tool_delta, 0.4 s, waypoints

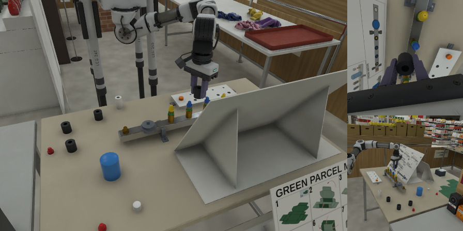R 98 459 757, 0 100 0, -71 0 70, 33. Base. Camera 1482, 1 60 80, 100 -2 0

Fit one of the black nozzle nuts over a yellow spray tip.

R401480497500499453492 B500500500
